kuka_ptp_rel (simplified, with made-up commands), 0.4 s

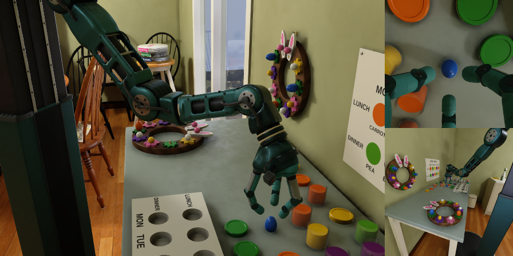R joints 7 35 70 -15 -68 -157, 626 -95 65, 0 0 -100, -87 49 0, 38, tips 0 -27 152, 24 14 152, -23 13 152. Torso joints 735. Base. Camera 713 -779 521, -35 86 -37, 93 36 -2

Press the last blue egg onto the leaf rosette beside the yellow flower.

PTP_REL {A1 -0.08, A2 -0.05, A3 -2.03, A4 -0.24, A5 1.77, A6 0.71}
GRIP(38.0)
